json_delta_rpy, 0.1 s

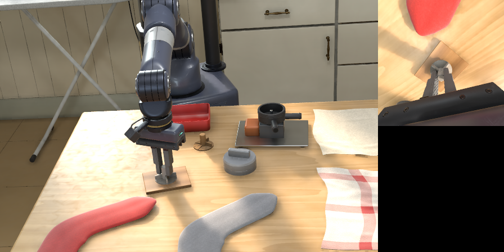R 666 -184 37, -1 0 -100, -63 -78 0, 15. Camera 1957 -383 840, -86 18 -47, 25 96 -9

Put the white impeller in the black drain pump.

{"arm": {"position": {"x": -0.2, "y": 0.3, "z": 5.6}, "grip": 0.00}}
